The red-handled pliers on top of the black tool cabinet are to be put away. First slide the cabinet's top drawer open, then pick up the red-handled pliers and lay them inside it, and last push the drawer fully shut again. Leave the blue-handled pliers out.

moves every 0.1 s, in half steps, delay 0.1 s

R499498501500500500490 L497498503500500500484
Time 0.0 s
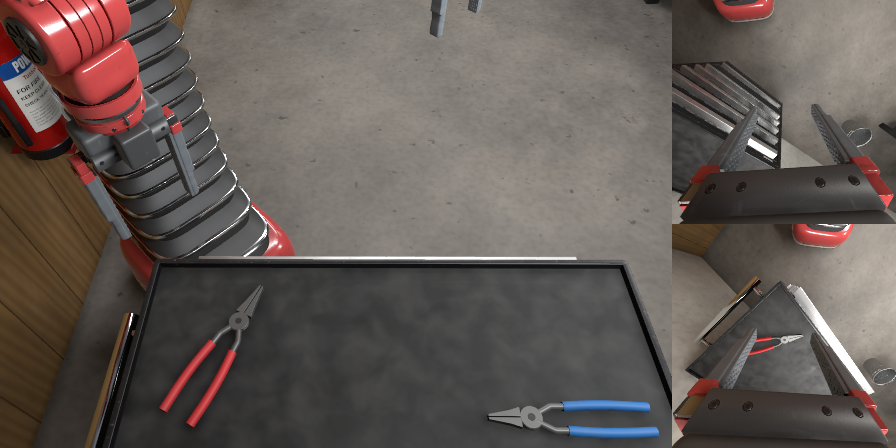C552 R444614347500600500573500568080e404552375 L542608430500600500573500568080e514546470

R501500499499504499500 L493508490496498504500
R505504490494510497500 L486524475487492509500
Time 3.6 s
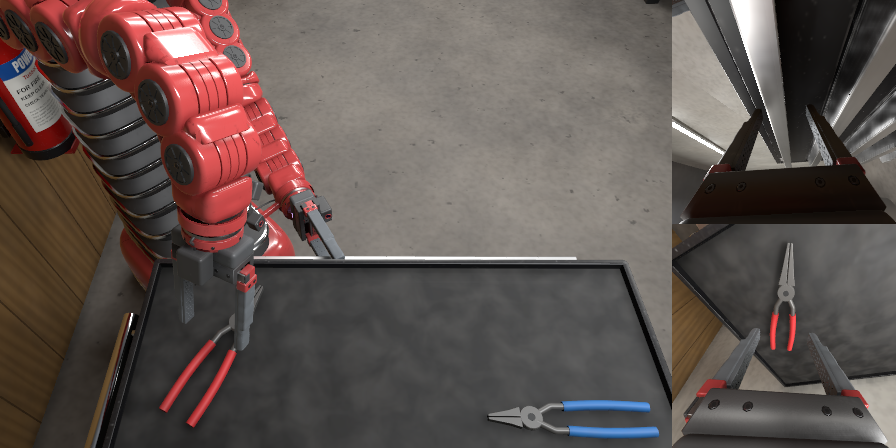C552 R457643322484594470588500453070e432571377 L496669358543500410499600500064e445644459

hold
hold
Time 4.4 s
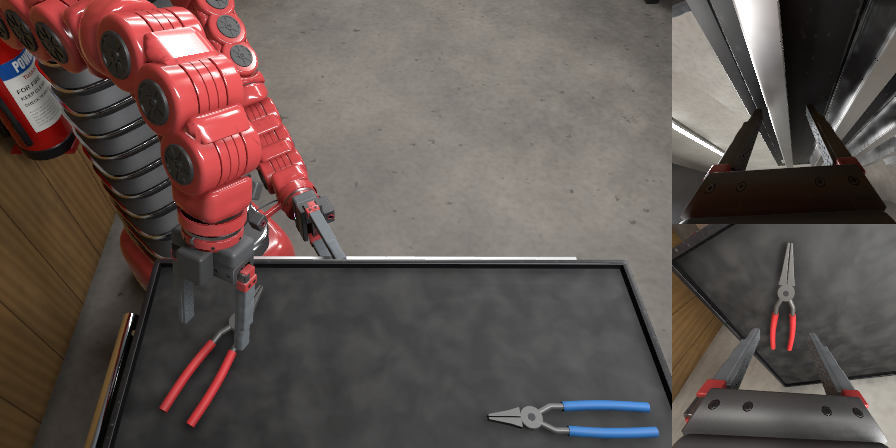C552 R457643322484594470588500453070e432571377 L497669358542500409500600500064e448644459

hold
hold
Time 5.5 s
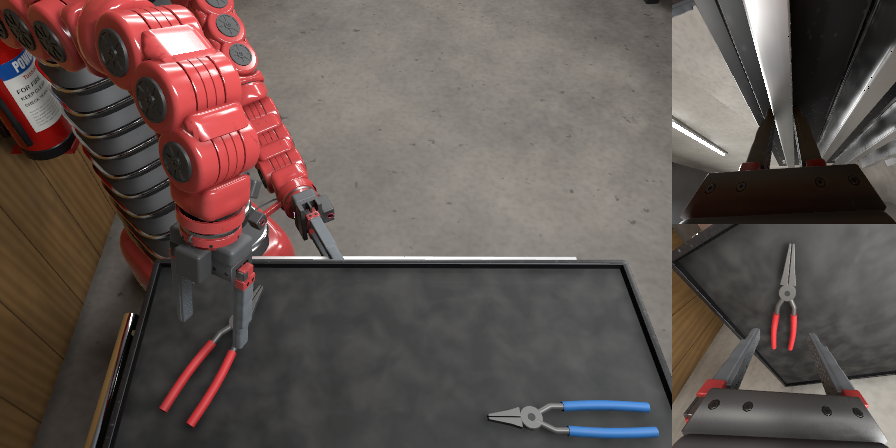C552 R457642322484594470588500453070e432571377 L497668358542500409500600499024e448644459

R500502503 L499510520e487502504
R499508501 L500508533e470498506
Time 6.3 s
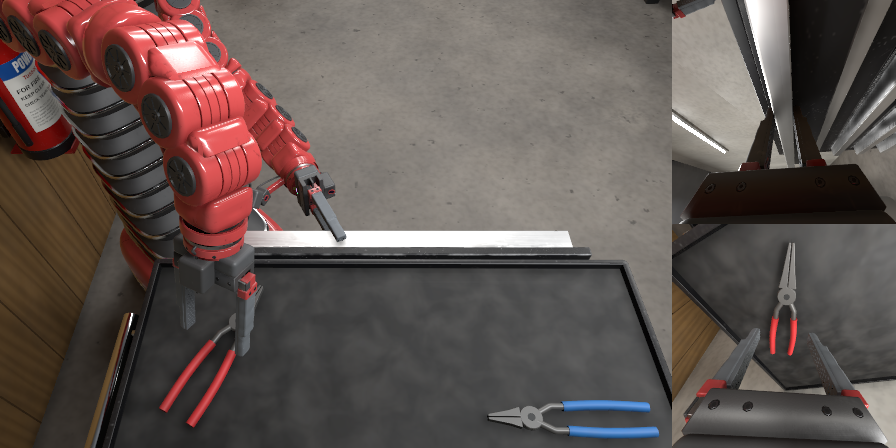C552 R457647322484594470589500453070e432573377 L497668373541500409500600500024e436644463

R496530498 L505500625
R497524500499498499500 L506500626
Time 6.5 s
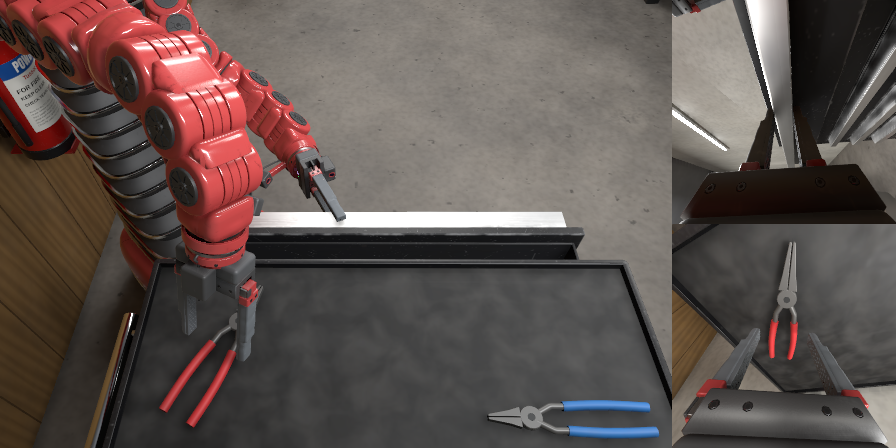C552 R457650321484594471589501454070e432575376 L497668383541500409500600500024e431645466

R497518500 L507498628
R497512500 L507498628
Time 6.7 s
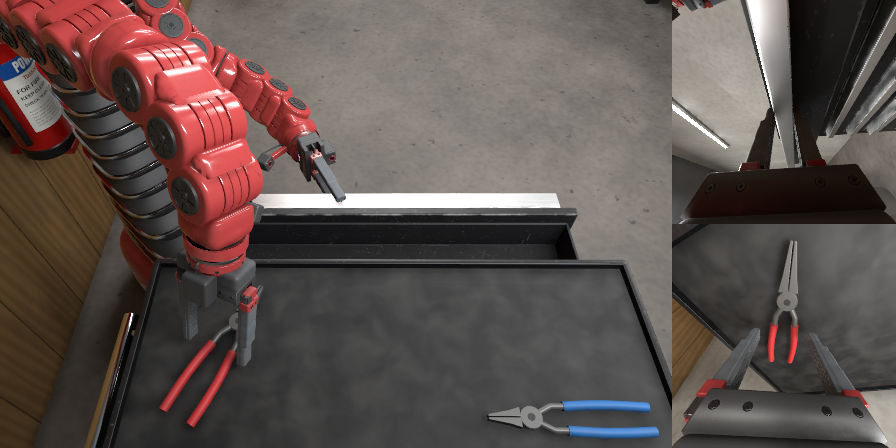C552 R456652321484594471589501454070e432576376 L497668394540500409500600500024e427645470

R497510500 L509498627
R497508503 L508496617
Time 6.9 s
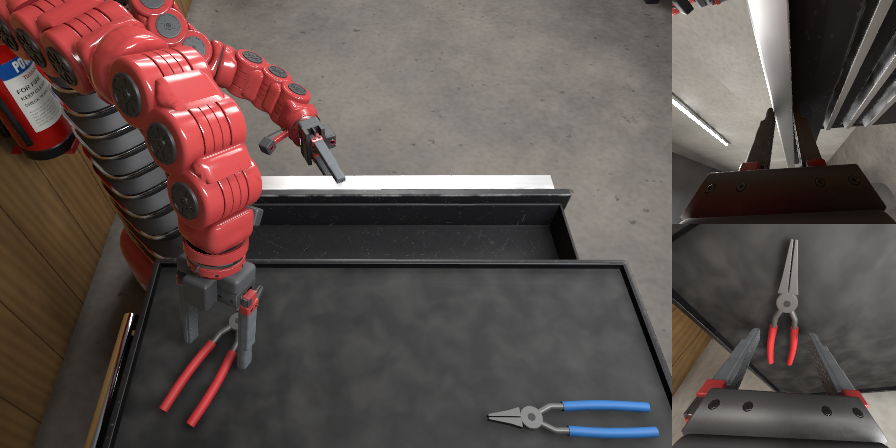C552 R456654321485594470589500455070e432577376 L498668404540500408500600500024e426646473

R497508503 L507496604
R498508504 L507496583
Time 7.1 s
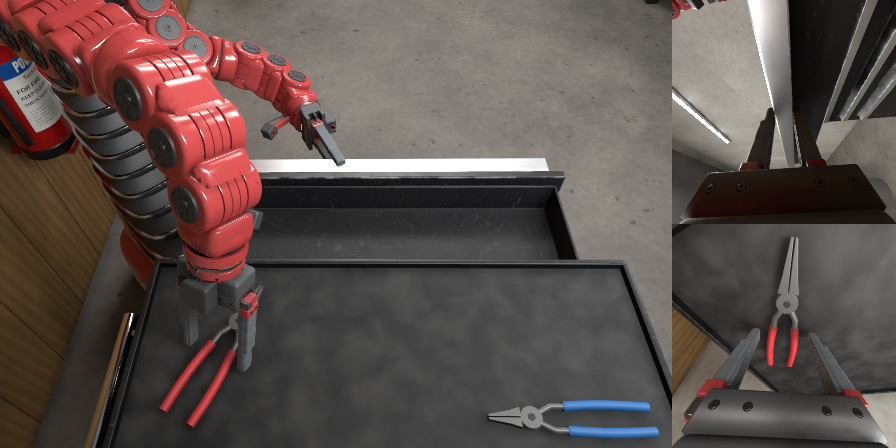C552 R456655320485594470589500455070e432578376 L498668414540500408500600500024e425648477

R497508503 L508496563
L506494540
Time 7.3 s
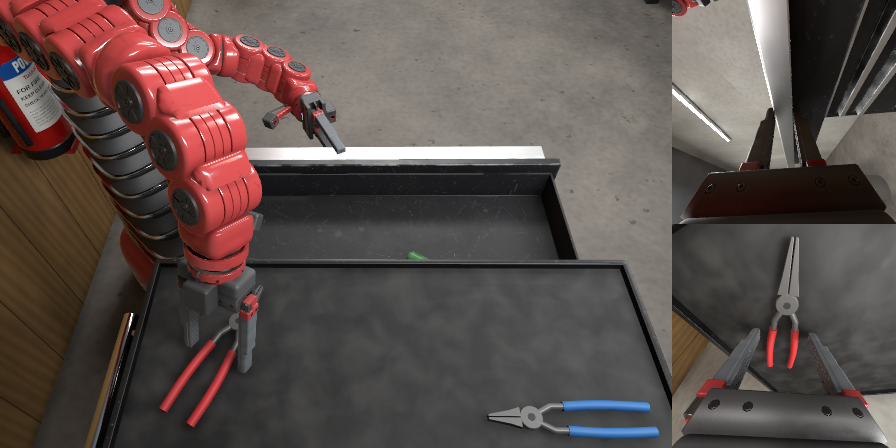C552 R456656320485594470589500455070e432579376 L498668421540500409500600500024e424649480

R497500503
hold
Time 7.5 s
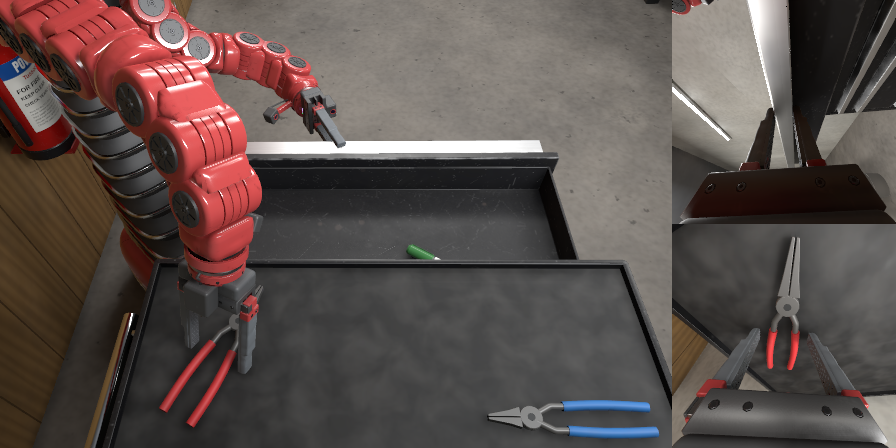C552 R456656320485594470589500455070e432579376 L498668424541500409500600500024e425650481

hold
hold
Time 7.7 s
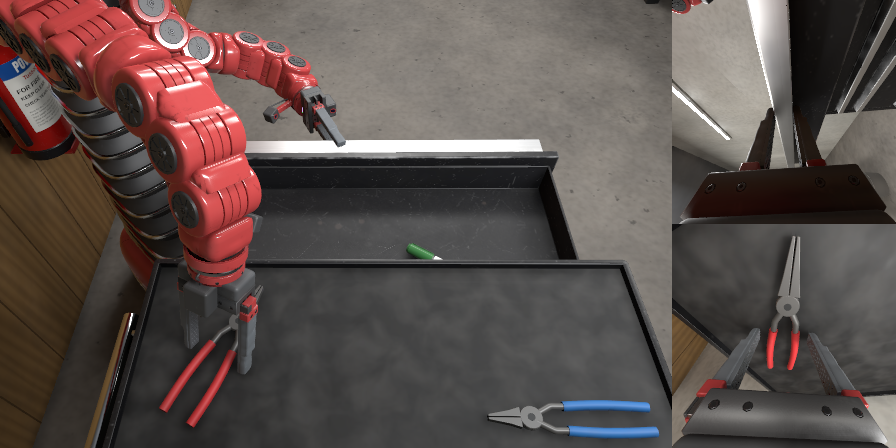C552 R456656320485594470589500455070e432579376 L498668424541500409500600500024e425650481

hold
hold
R500496506
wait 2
R500496506
hold
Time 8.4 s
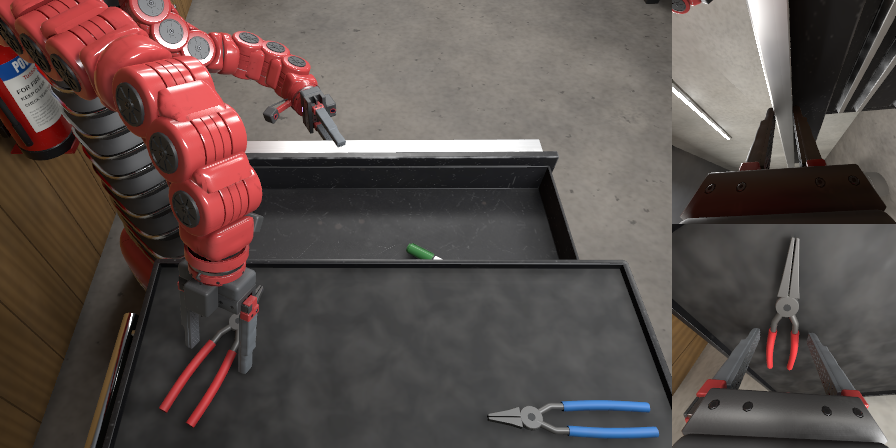C552 R456656320485594470589500455070e433579376 L498668424541500409500600500024e424650481

hold
R498498504
R498500504
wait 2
R498500504500500500460
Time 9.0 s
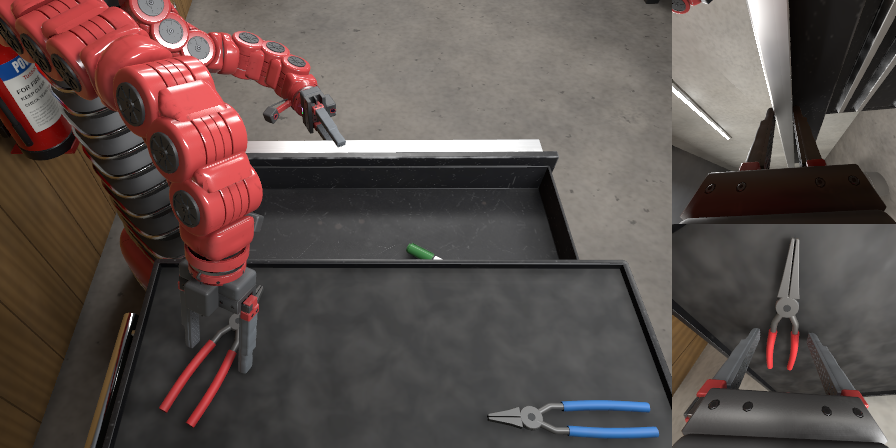C552 R456656320485594470589500455070e433579376 L498668424541500409500600500024e424650481

R498500504500500500460
R498500504500500500460
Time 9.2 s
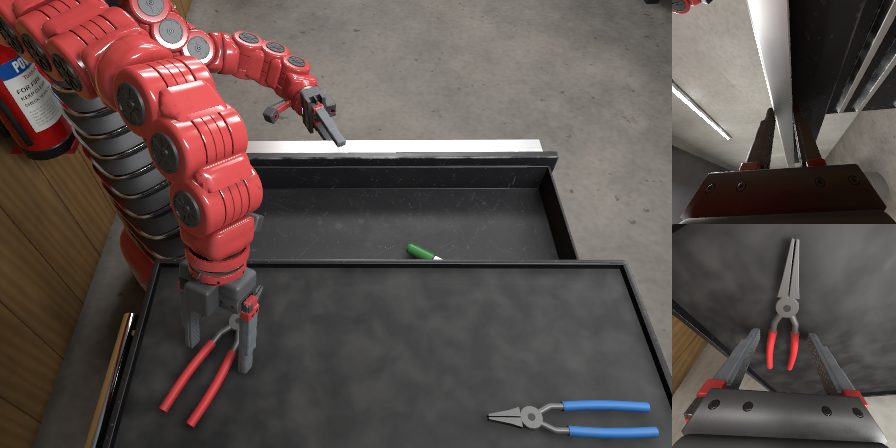C552 R456656320485594470589500455063e433579376 L498668424541500409500600500024e424650481

R501500504499500499460
R501500504499500499460
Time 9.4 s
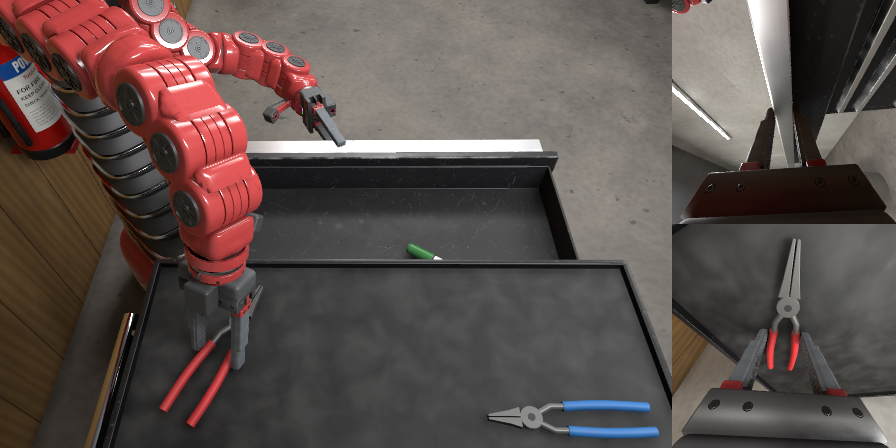C552 R456656320484594470589500455047e433579376 L498668424541500409500600500024e424650481

R501500504500500500490
R500500503500500500490e507492499
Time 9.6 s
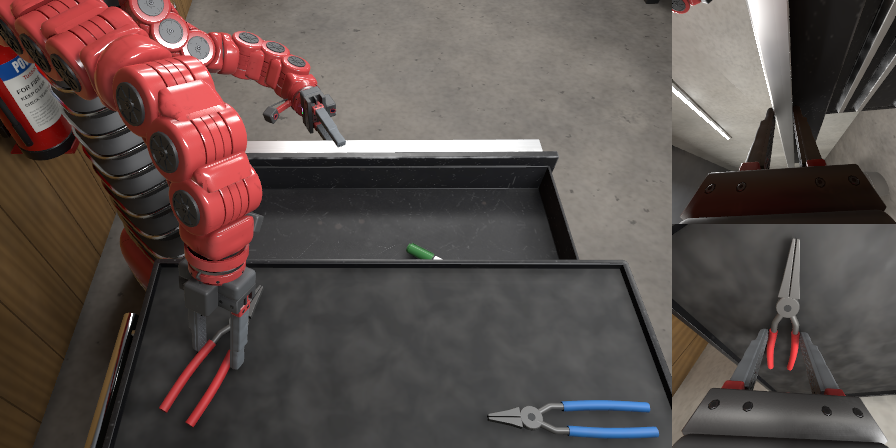C552 R456656320485594470589500455047e432580376 L498668424541500409500600500024e424650481

R500500503500500500490e510480496
Re511470498
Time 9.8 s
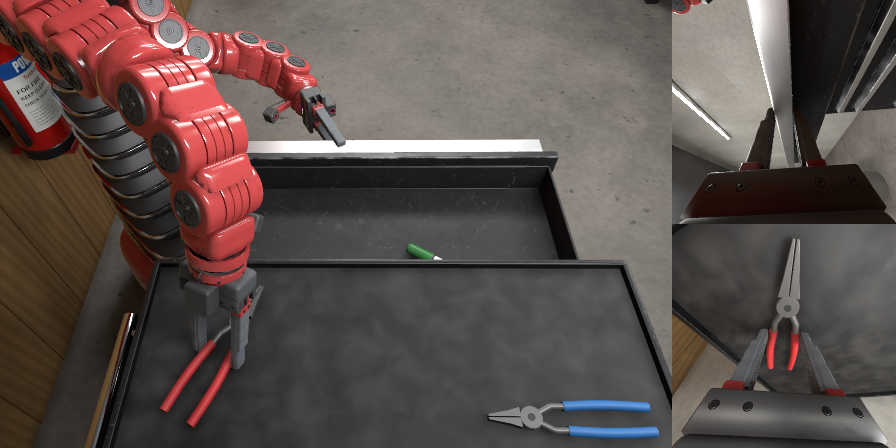C552 R456656320485594470589500455047e433579376 L498668424541500409500600500024e424650481

Re516468499
Re517472501 Le503500500
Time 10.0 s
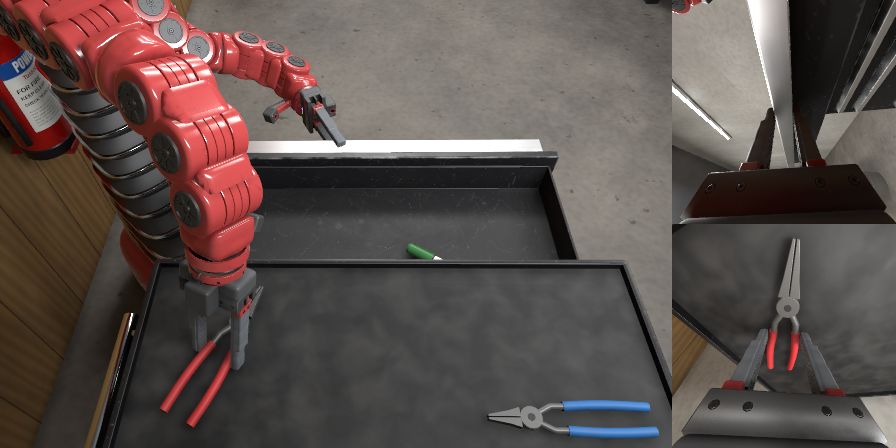C552 R456656320485594470589500455047e434576376 L498668424541500409500600500024e424650481

R501500504
Re517486504
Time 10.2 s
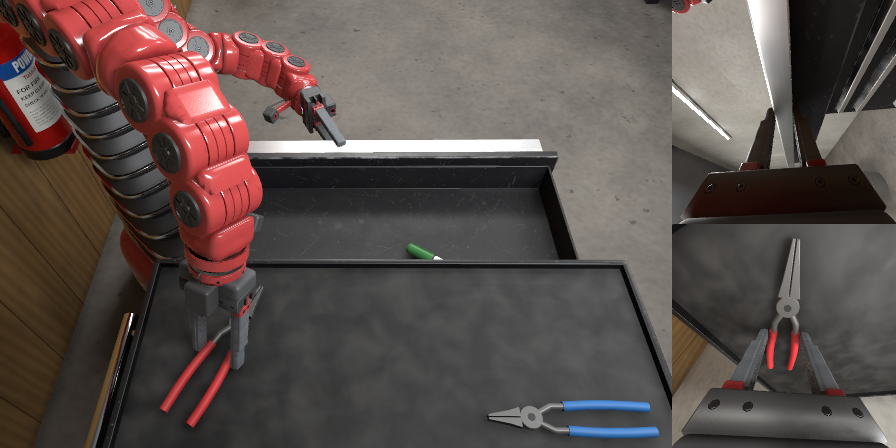C552 R456656320485594470589500455047e435573376 L498668424541500409500600500024e424650481

Re517488507
Re519488507
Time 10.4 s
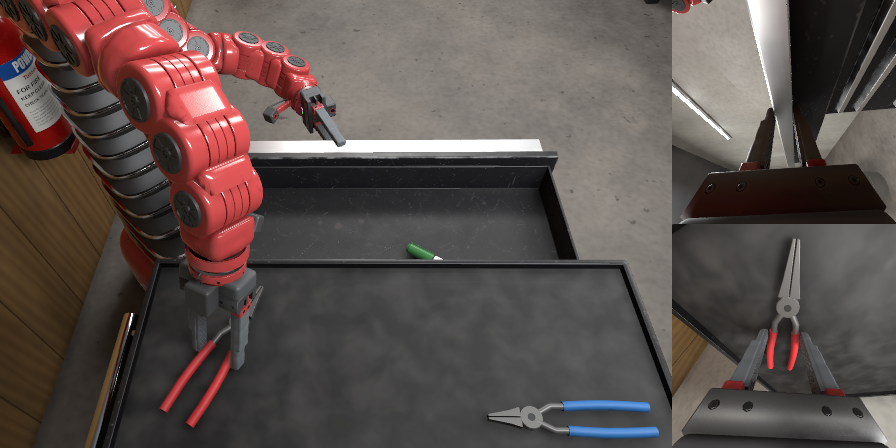C552 R456656320484594470589500454047e436572376 L498668424541500409500600500024e424650481

Re522488510 L506494503
hold
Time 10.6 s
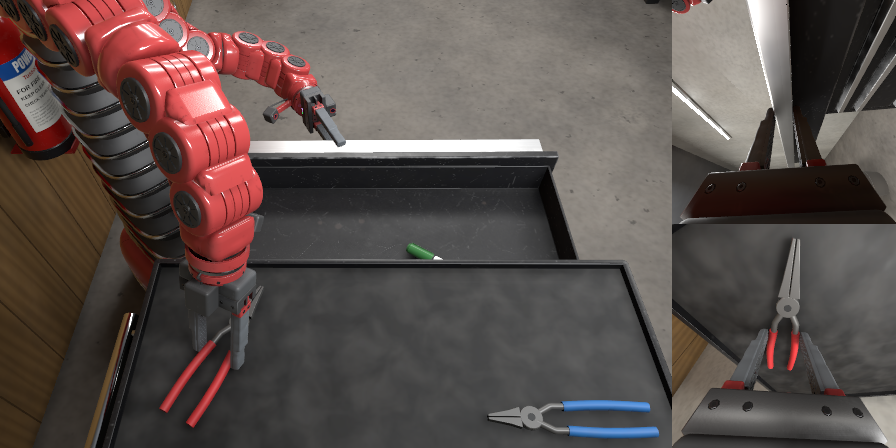C552 R456656320484594470589500454047e436572376 L498668424541500409500600500024e424650481

Re526492514
Le501500501
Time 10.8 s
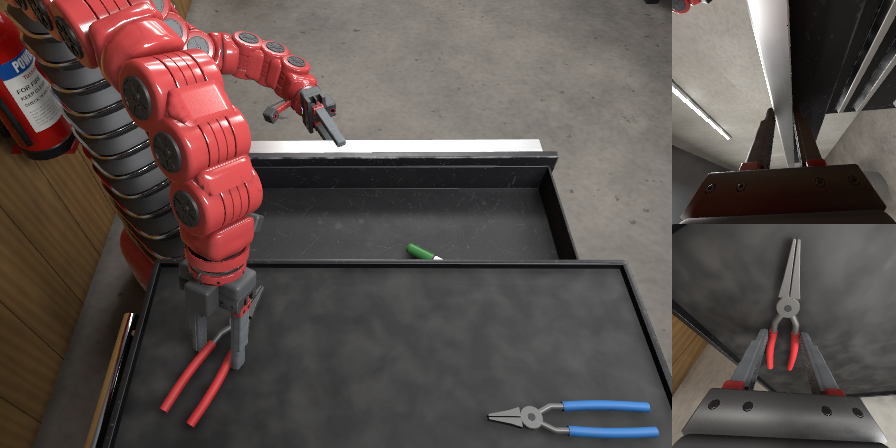C552 R456656320485594470589500455047e438570376 L498668424541500409500600500024e424650481

R500500503e515514514 L506494503
R500500503e511516515
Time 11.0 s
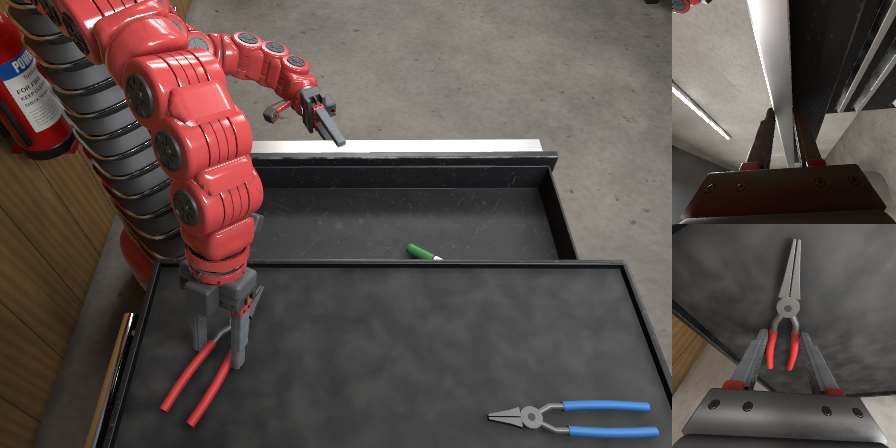C552 R456656321485594470589500455047e439570377 L498668424541500409500600500024e424650481

Re512522516
R500500503e510524518
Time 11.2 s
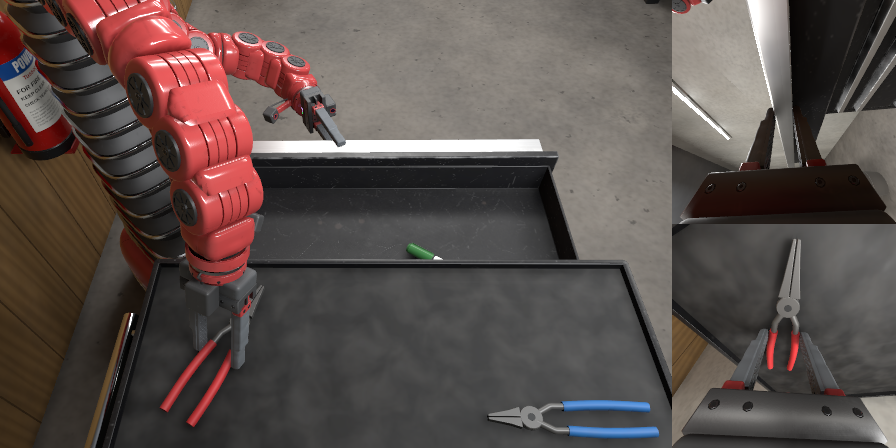C552 R456656321485594470589500455047e440571378 L498668424541500409500600500024e424650481

Re508532517 Le503496500
Re509546522
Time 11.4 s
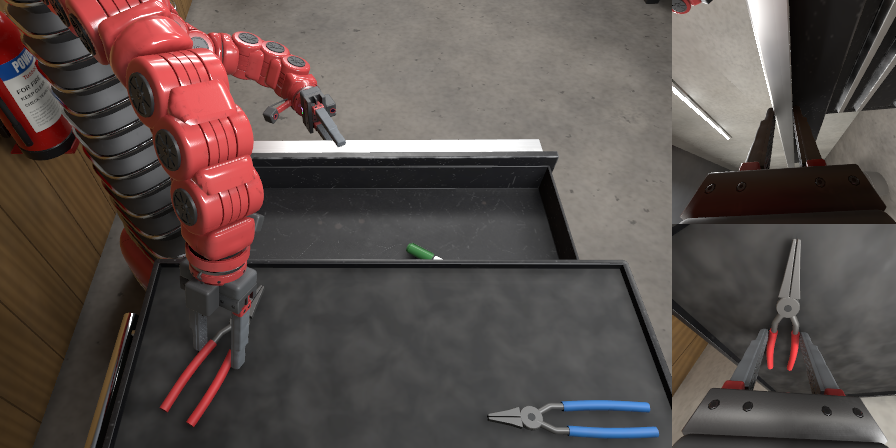C552 R456656321485594470589500455047e441571379 L498668424541500409500600500024e424650481

Re506556524
Re499554517
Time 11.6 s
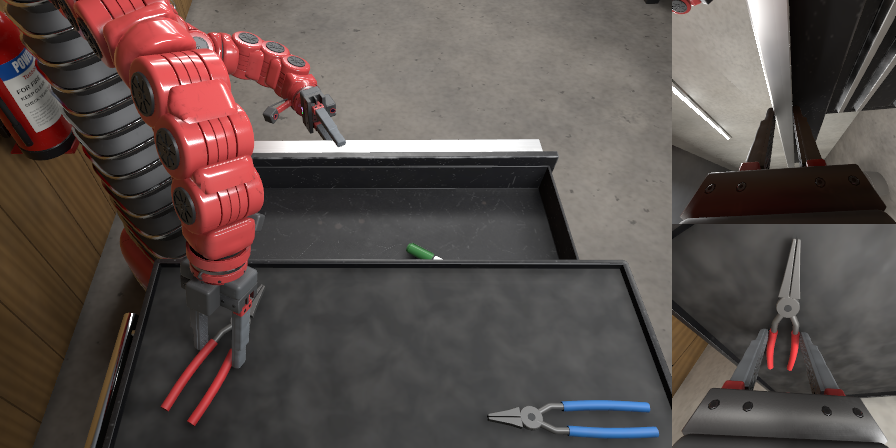C552 R456656321485594470589500455047e441573380 L498668424541500409500600500024e424650481

Re497556511
R497492500e494548508
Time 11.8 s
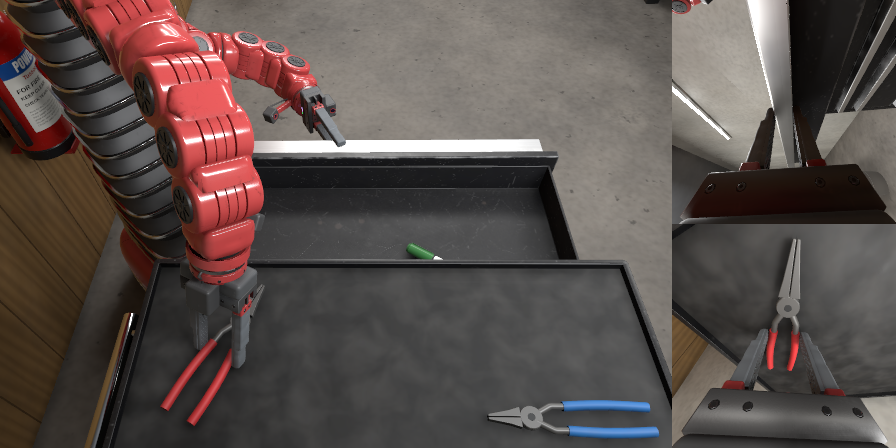C552 R456656321485594470589500454047e442579383 L498668424541500409500600500024e424650481

R499476501e497528506
R501456507499494499500e498512513
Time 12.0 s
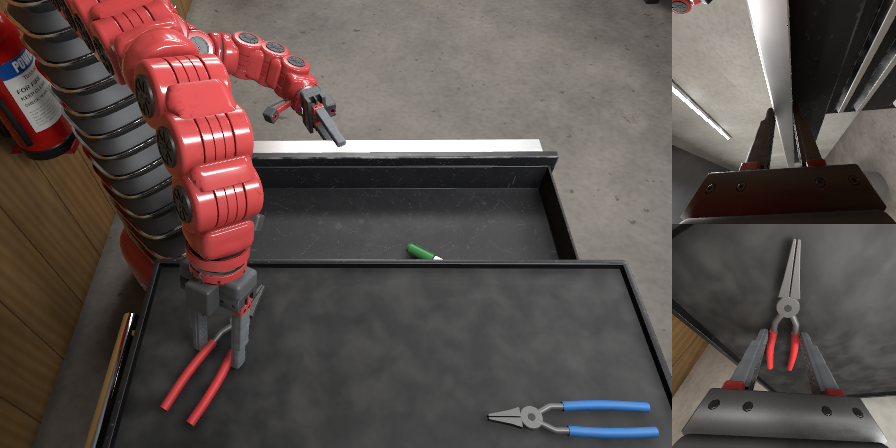C552 R456656320485594470589500454047e441581383 L498668424541500409500600500024e424650481

R504438523500484500500e497506530
R512434540499470501500e500502551
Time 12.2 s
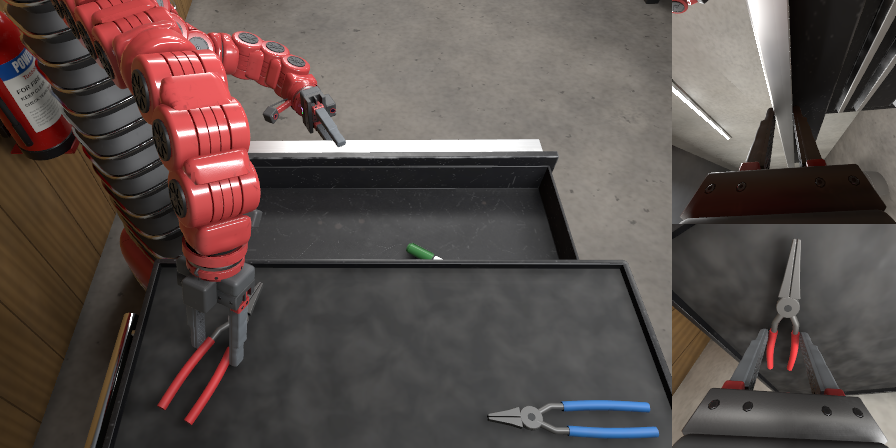C552 R456653321486594470590500456047e441583384 L498668424541500409500600500024e424650481

R516450553499460501500e495508561
R517470560499454501500e487514563
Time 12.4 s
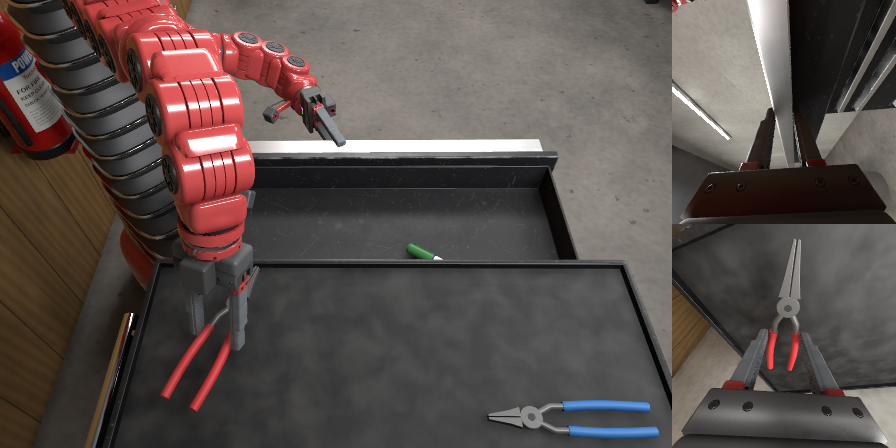C552 R457648324489594469593499464047e440584387 L498668424541500409500600500024e424650481

R517488563499452501500e474530555
R518492562499450501500e461538543
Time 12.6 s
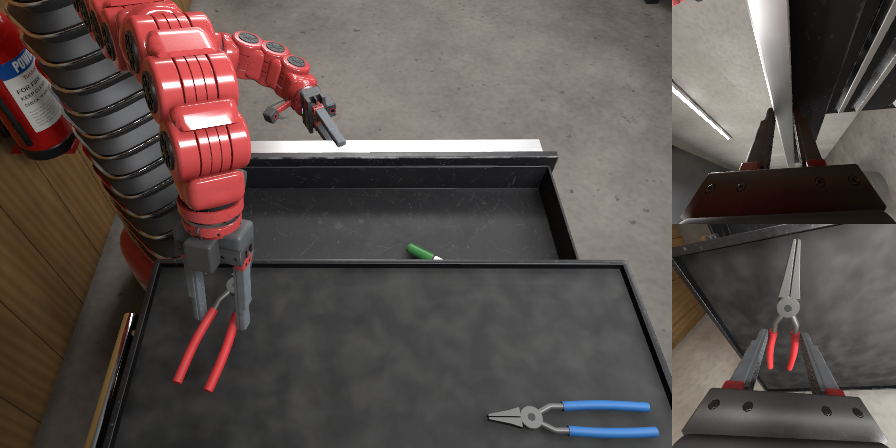C552 R459646329493594467597499476047e439585393 L498668424541500409500600500024e424650481

R520494560499450501500e442550517
R521494562500448500500e428556492 Le501502507
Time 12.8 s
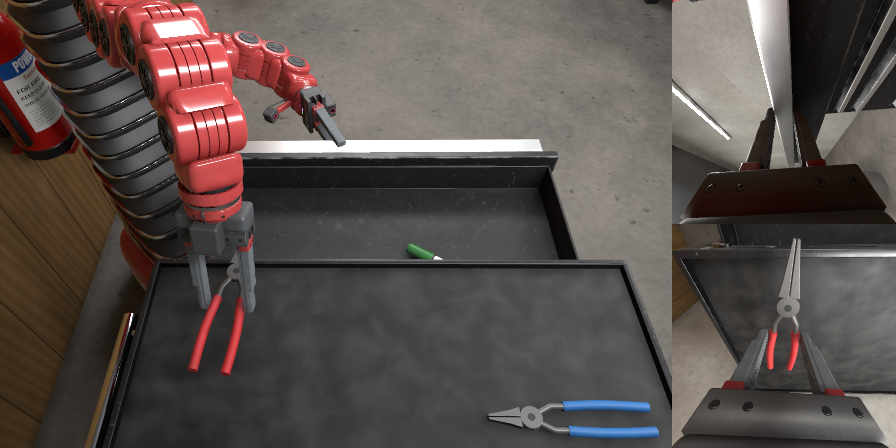C552 R461645334498594466600499494047e434590398 L498668424541500409500600500024e424649481

R518500565501448501500e422552479
R518504567501448501500e429544478
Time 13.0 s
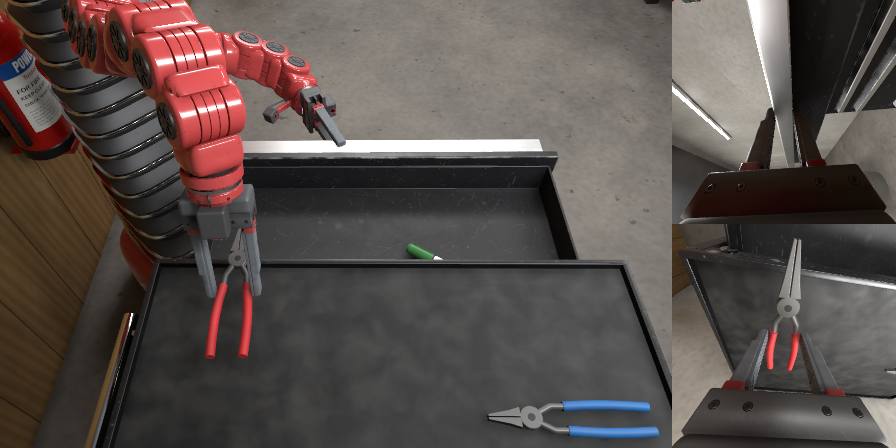C552 R462645338502594465600500504047e431593398 L498668424541500409500600500024e424649481

R519504569501448501500e441534483
R519502569503448500500e450522486
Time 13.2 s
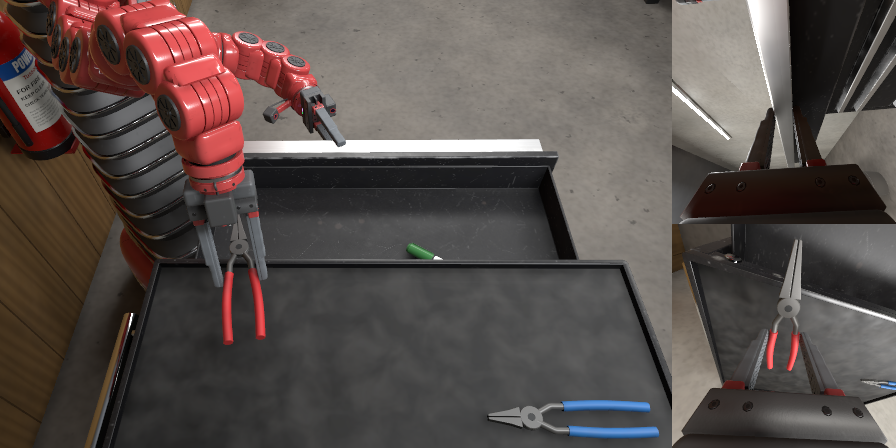C552 R464646345507594466597501523047e422598395 L498668424541500409500600500024e424650482

R518500567503450500500
R518498565501450499500
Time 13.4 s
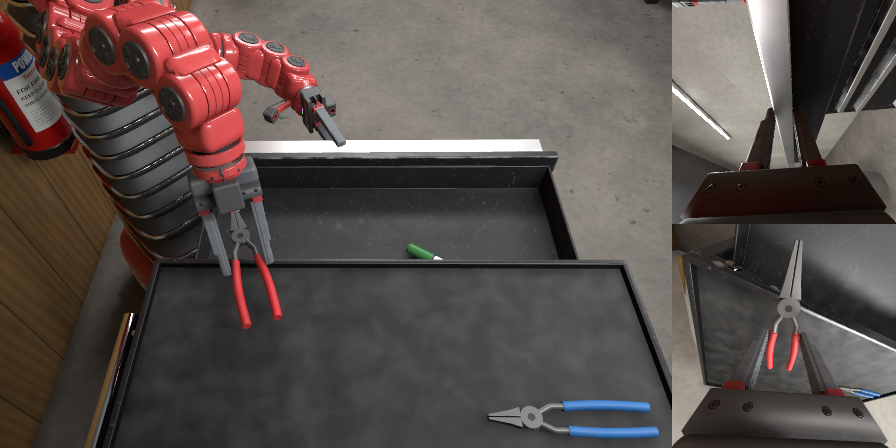C552 R465646349511594467594501534047e420599395 L498668424541500409500600500024e424650482

R518498565501450499500
R518500565501450499500e469508496 Le504498499
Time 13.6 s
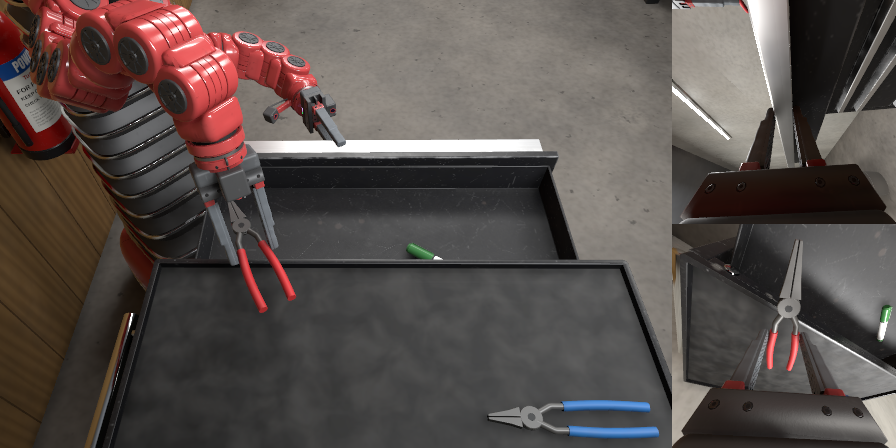C552 R467646354516594469588501547047e416600394 L498668424541500409500600500024e424650482

R516502566503450500500
R516500566500450500500
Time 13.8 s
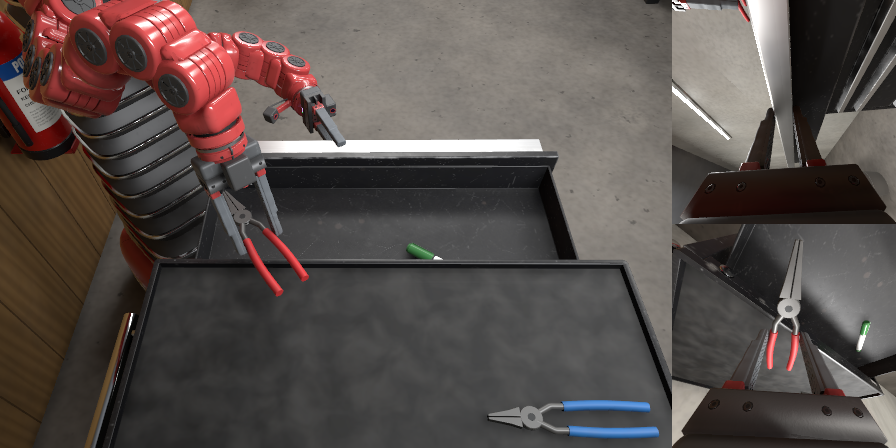C552 R468646359520594472581500559047e414601394 L498668424541500409500600500024e424650482

R518502567500450500500
R518510567501450499500e483514502
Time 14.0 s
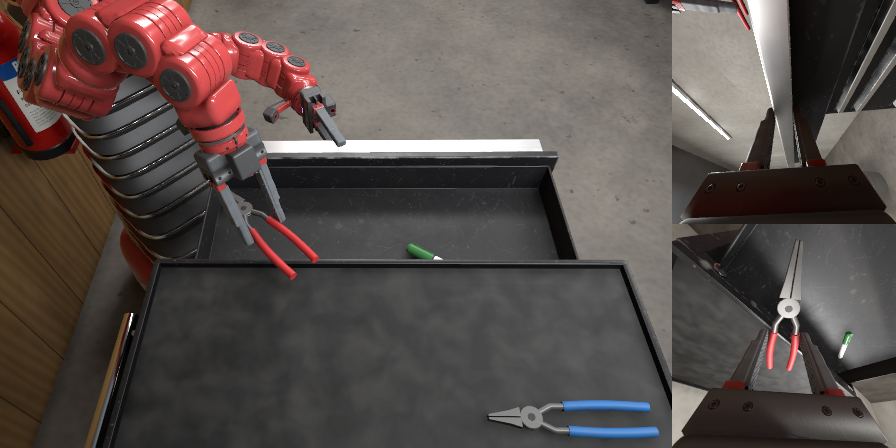C552 R470647364523594475571501570047e412602394 L498668424541500409500600500024e424650482

R519520566501450499500e486518505 Le501496499
R517540563501450499500e483530508
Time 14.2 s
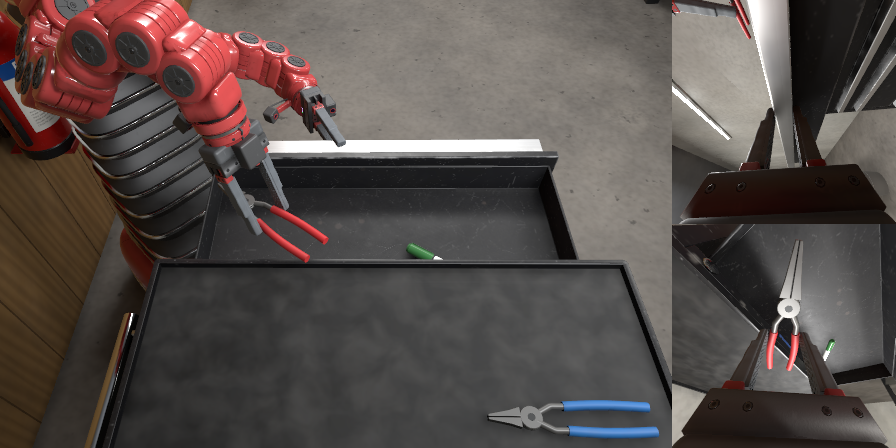C552 R472648370527594479561500580047e410603394 L498668424541500409500600500024e424650482

R515568562500454500500e485548516
R511594552500462500500e483564523
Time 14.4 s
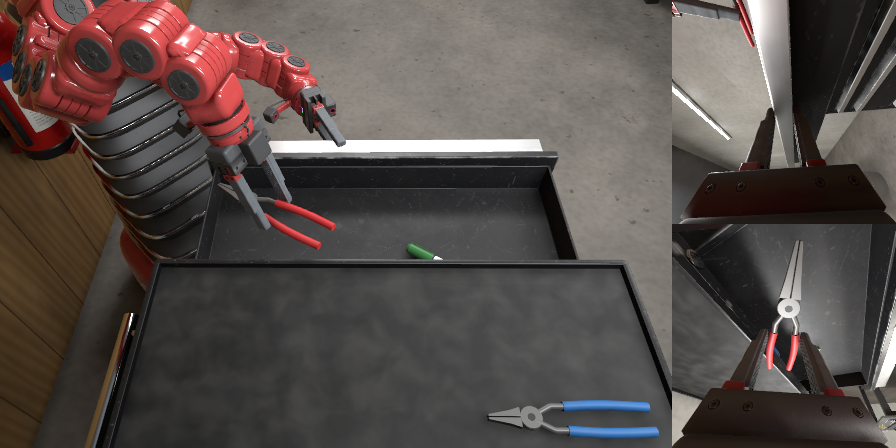C552 R473651375529594483549500587047e409605395 L498668424541500409500600500024e424650482

R508616536500476500500e486572529
R503626519500488500500e484576530
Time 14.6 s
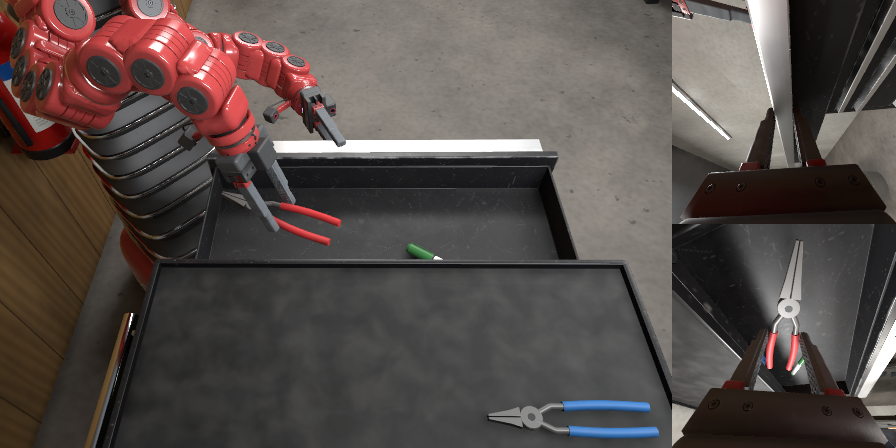C552 R474660379531594487539500592047e408609396 L498668424541500409500600500024e424650482

R501618507e490568528
R498598504e492556524
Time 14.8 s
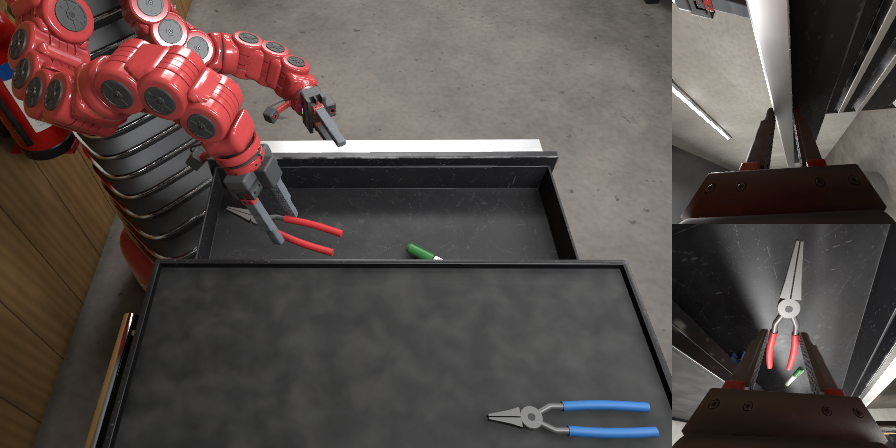C552 R475670380531594488536500593047e407615399 L498668424541500409500600500024e424650482

R497572503e493538517
R499544501
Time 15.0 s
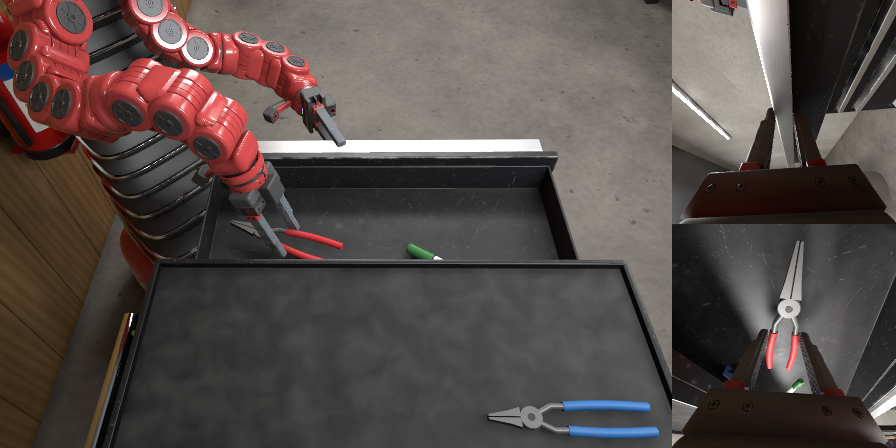C552 R474679380531594488536500593047e406621401 L498668424541500409500600500024e424650482

hold
hold
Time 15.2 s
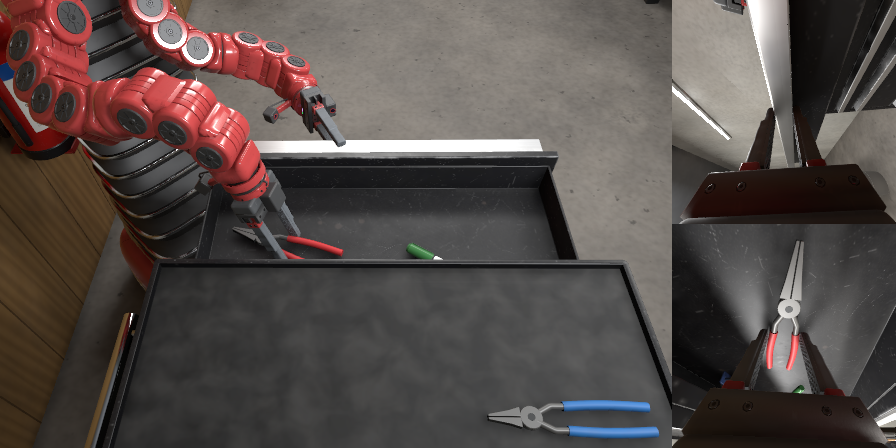C552 R474683380531594488536500593047e406623402 L498668424541500409500600500024e424650482

hold
hold
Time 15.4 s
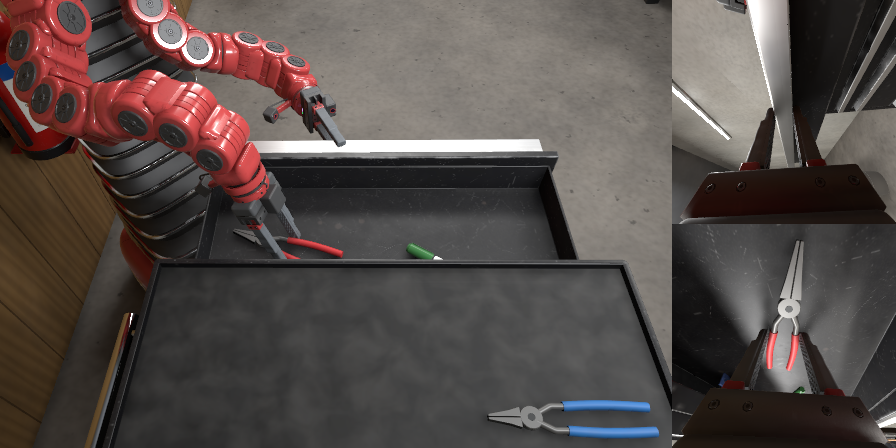C552 R474683380531594488536500593047e405624402 L498668424541500409500600500024e424650482

hold
hold
R501498501
hold
hold
R500498500
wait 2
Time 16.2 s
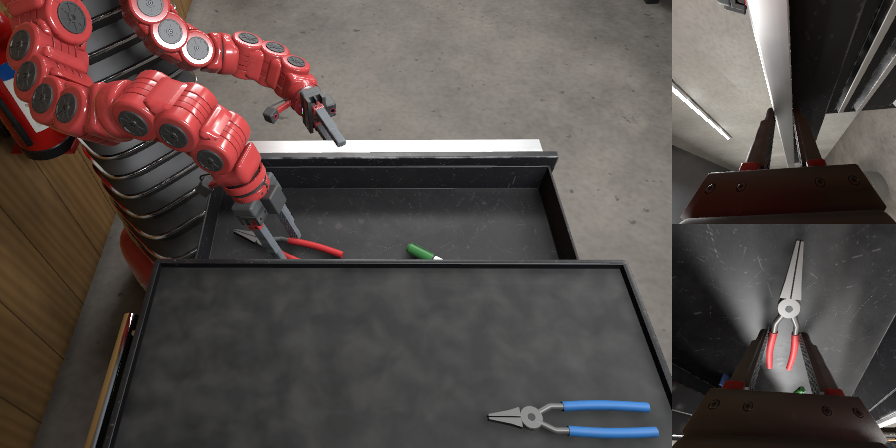C552 R474683380531594488536500593047e406624402 L498668424541500409500600500024e424650482

hold
R500500503500500500514
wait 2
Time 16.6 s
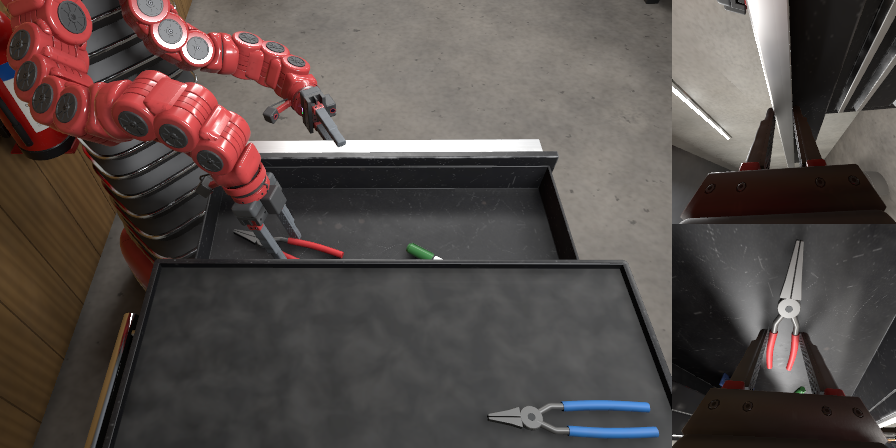C552 R474683380532594488536500593050e406624402 L498668424541500409500600500024e424650482

hold
hold
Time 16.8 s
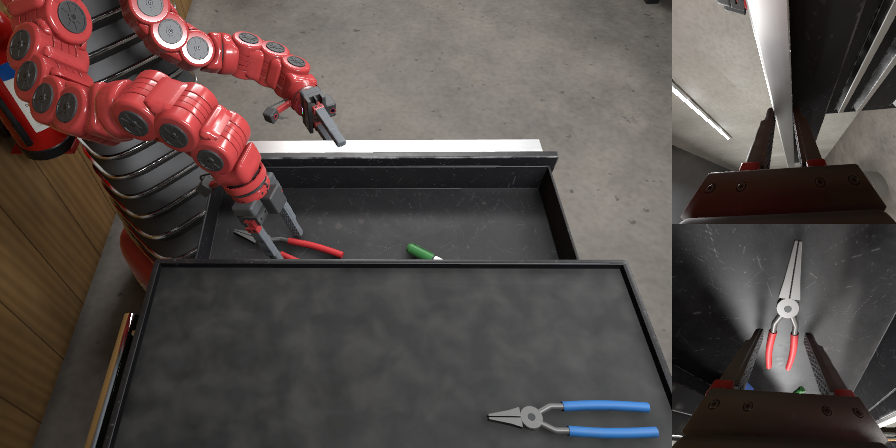C552 R474683380531594488536500593060e406624402 L498668424541500409500600500024e424650482

hold
R500494500
R500480500
R499458501
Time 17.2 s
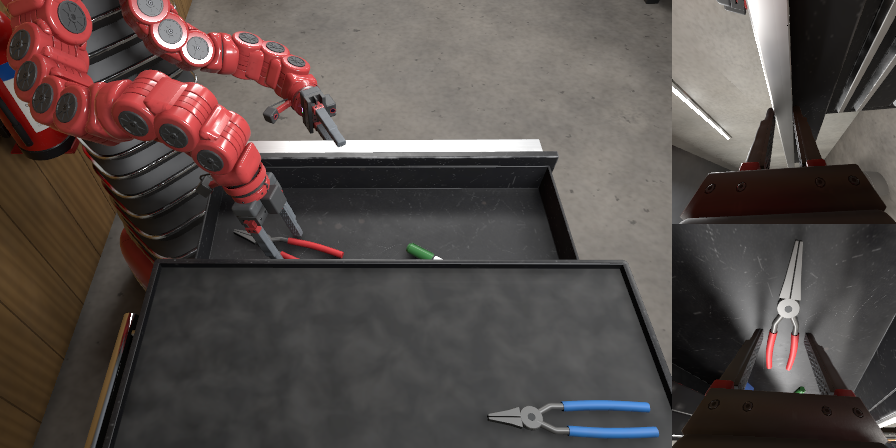C552 R474683380531594488536500593061e406623402 L498668424541500409500600500024e424650482

R500428503
R500402503 L504494496
